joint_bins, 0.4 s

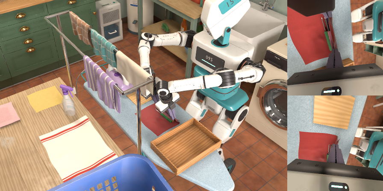R joints 102 19 -102 73 -61 95 145, 461 -91 925, -31 3 -95, -95 5 31, 2. L joints 112 4 -124 63 -42 88 129, 472 49 924, -31 3 -95, -94 10 31, 2. Torso joints 306. Base. Camera 1356 843 2102, -49 -58 -66, -76 65 -1

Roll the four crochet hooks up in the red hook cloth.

125 124 128 116 130 133 121 6 122 122 128 111 130 138 121 6 128 128 128 128
